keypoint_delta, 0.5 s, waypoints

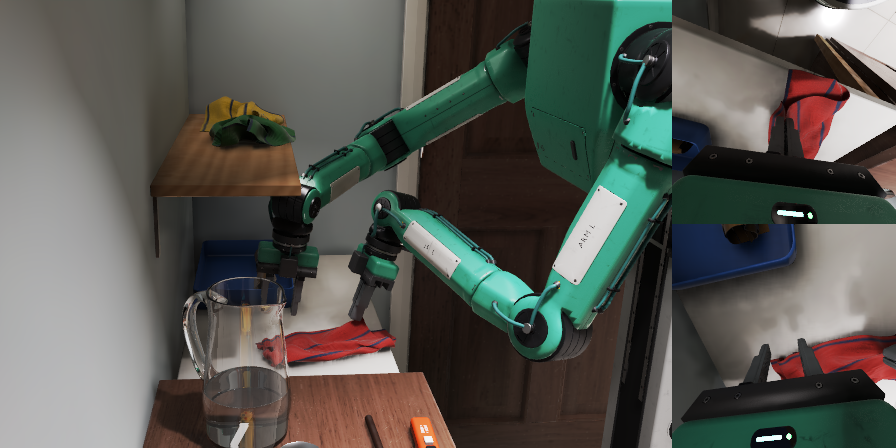R -92 567 1292, -13 99 -1, 99 13 11, 40. L 52 571 1282, -33 94 -9, 28 0 -96, 2. Base. Camera 618, 1 30 96, 100 -2 0

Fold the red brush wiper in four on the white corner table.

R503499506500500500500500500 L502500500500499496498499504 B500500500
